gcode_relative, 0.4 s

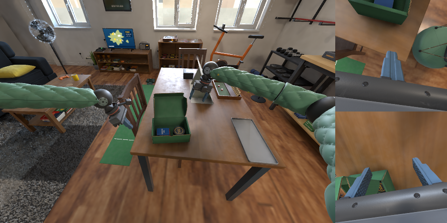R 846 -204 158, 0 21 -98, -2 -98 -21, 85. L 610 205 135, 2 -42 -91, -100 -6 0, 0. Base. Head 0 40. Camera 148 0 641, 76 0 -65, 0 -100 0

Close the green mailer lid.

T1 G91 G1 X30.3 Y47.3 Z-9.9 A4.1 B11.6 C3.6 S84.5
T2 G91 G1 X-0.2 Y0.7 Z0.0 A0.0 B0.0 C0.0 S0.3
